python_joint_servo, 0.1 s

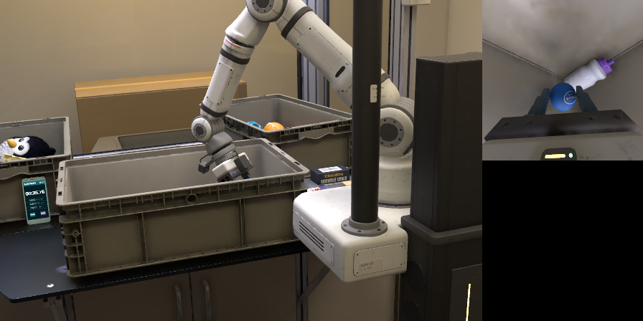R joints -44 41 113 1 61 0, 319 253 108, -42 -38 -82, 68 -74 -1, 53. Torso joints 561. Base. Camera -1005 674 626, 92 -27 -28, -30 -95 -5
arm.servo_j([-0.762, 0.716, 1.968, 0.021, 1.061, -0.002])
arm.gripper.move(0.053)
torso.move(0.561)
base.move(0.000, 0.000, 0.000)

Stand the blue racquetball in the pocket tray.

arm.servo_j([-0.737, 0.593, 2.006, 0.004, 1.137, -0.014])
arm.gripper.move(0.047)
